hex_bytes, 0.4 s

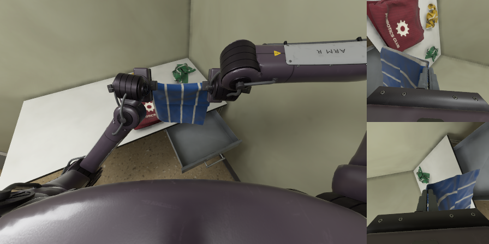R 114 354 413, 1 62 78, -1 78 -62, 2. L -138 353 416, 1 61 79, 1 -79 61, 2. Base. Head 0 57. Camera 1566, 0 84 54, 100 0 0

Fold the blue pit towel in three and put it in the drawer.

8048027F7800800800F597FE7FE7F7800800800FFF803806801800800
